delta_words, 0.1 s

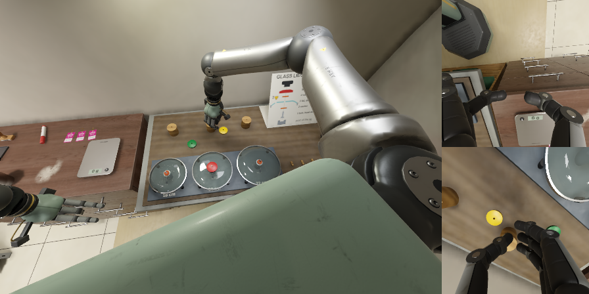R -30 597 496, -1 100 0, -67 -1 -74, 7, tips 0 -13 145, 23 8 147, 0 11 146, -23 8 147. L -534 578 68, 0 100 0, -100 0 4, 27, tips 0 23 129, 23 -102 130, 0 -21 130, -23 -103 129. Base. Camera 735, 0 86 51, 100 0 0

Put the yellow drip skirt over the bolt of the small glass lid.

R right 24 down 12 near 9 ccw 3 open 17t500490500i500514500m500510500r500514500 L right 0 open 1t500500500i500499500m500500500r500500500 B500500500
